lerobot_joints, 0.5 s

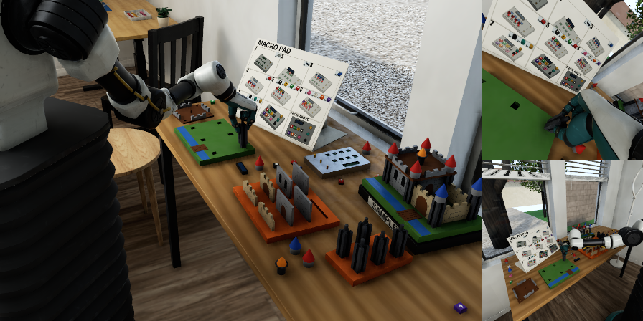R joints 38 -9 47 -37 -59 54, 649 -224 90, 2 0 -100, 79 -62 2, 7, tips 16 32 124, 15 63 125, 6 44 63, -10 43 57, -22 42 51. Torso joints 436. Base. Camera -541 -785 728, 78 37 -50, 43 -90 0
{"j1.pos": 38.3, "j2.pos": -8.6, "j3.pos": 47.1, "j4.pos": -37.5, "j5.pos": -59.3, "j6.pos": 53.8, "grip.pos": 7, "thumb_x.pos": 15.7, "thumb_y.pos": 32.2, "thumb_z.pos": 124.1, "index_x.pos": 15.2, "index_y.pos": 63.2, "index_z.pos": 124.9, "middle_x.pos": 6.4, "middle_y.pos": 44.4, "middle_z.pos": 63.2, "ring_x.pos": -9.9, "ring_y.pos": 43.2, "ring_z.pos": 56.6, "little_x.pos": -21.9, "little_y.pos": 42.0, "little_z.pos": 50.8, "t1.pos": 435.7, "forward.pos": 0.0, "left.pos": 0.0, "turn_left.pos": 0.0}

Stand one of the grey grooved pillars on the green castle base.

{"j1.pos": 38.6, "j2.pos": -8.4, "j3.pos": 44.4, "j4.pos": -38.1, "j5.pos": -57.2, "j6.pos": 55.5, "grip.pos": 0, "thumb_x.pos": 16.0, "thumb_y.pos": 39.3, "thumb_z.pos": 122.2, "index_x.pos": 16.0, "index_y.pos": 56.0, "index_z.pos": 122.8, "middle_x.pos": 6.4, "middle_y.pos": 44.4, "middle_z.pos": 63.4, "ring_x.pos": -10.1, "ring_y.pos": 43.0, "ring_z.pos": 55.9, "little_x.pos": -21.3, "little_y.pos": 41.4, "little_z.pos": 50.7, "t1.pos": 435.6, "forward.pos": 0.0, "left.pos": -0.1, "turn_left.pos": 0.0}
